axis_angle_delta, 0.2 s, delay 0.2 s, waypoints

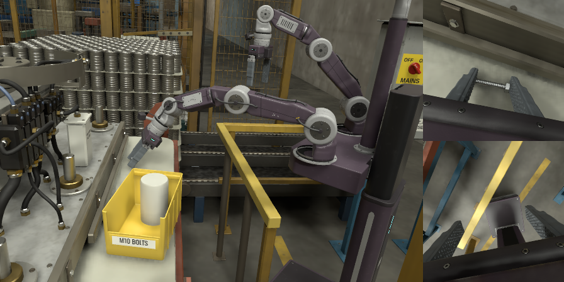R 405 42 1194, 0 0 -100, 0 -100 0, 110. L 647 506 898, 36 46 -81, 79 -62 0, 56. Camera -299 1252 1450, 57 -74 -36, -78 -62 6

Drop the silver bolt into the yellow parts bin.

right position: 0.0 0.0 0.0; rotation: 0.48 -0.87 0.12 0.1
left position: 0.0 0.0 2.0; rotation: -0.27 -0.92 -0.30 0.2; gripper: 4.6
